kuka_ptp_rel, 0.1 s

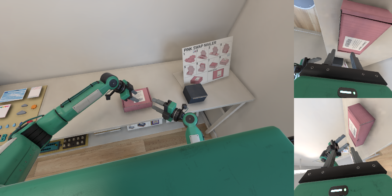R joints -18 -3 6 118 70 -53 27, 483 -134 951, 72 67 -16, -20 -1 -98, 50. L joints 47 21 -64 89 70 -65 145, 576 -42 921, 1 -57 -82, 100 3 0, 50. Torso joints 767. Base. Head -12 55. Camera 125 -16 1547, 56 -12 -82, -21 -98 0

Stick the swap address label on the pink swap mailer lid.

R: PTP_REL {A1 -0.01, A2 0.02, A3 0.03, A4 -0.01, A5 0.05, A6 -0.01, A7 -0.02}
L: PTP_REL {A1 -0.08, A2 2.35, A3 0.94, A4 2.80, A5 0.91, A6 -1.00, A7 0.42}
L: GRIP(54.4)
